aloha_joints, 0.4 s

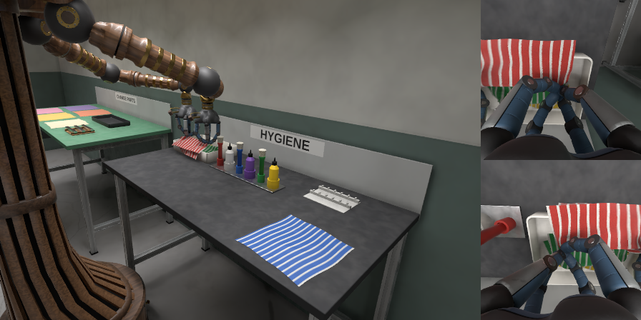R joints 22 67 -91 77 68 -83 10, 738 -33 93, -1 0 -100, 69 73 0, 0, tips 0 8 175, 14 -1 169, 0 21 173, -13 3 175. L joints 35 66 -92 82 66 -85 6, 739 158 92, -1 0 -100, -73 68 0, 0, tips 0 1 176, 15 -1 171, 5 -13 168, -7 -9 182. Torso joints 463. Base. Camera -206 -1243 529, 66 67 -33, 72 -70 2
[0.614, 1.144, -1.613, 1.439, 1.152, -1.478, 0.102, 0.00, 0.000, 0.001, 0.176, 0.015, -0.001, 0.171, 0.005, -0.013, 0.168, -0.007, -0.009, 0.182, 0.377, 1.164, -1.596, 1.337, 1.182, -1.456, 0.172, 0.00, 0.000, 0.008, 0.175, 0.014, -0.001, 0.169, 0.000, 0.021, 0.173, -0.013, 0.003, 0.175, 0.463, 0.000, 0.000, 0.000]

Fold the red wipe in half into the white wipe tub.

[0.528, 1.155, -1.592, 1.261, 1.172, -1.423, 0.015, 0.00, 0.000, -0.024, 0.157, -0.010, 0.000, 0.154, 0.000, 0.002, 0.158, 0.046, 0.000, 0.140, 0.298, 1.175, -1.579, 1.150, 1.207, -1.401, 0.069, 0.00, 0.000, 0.031, 0.157, -0.004, 0.000, 0.156, 0.000, -0.008, 0.153, 0.022, 0.000, 0.148, 0.462, 0.000, 0.000, 0.000]
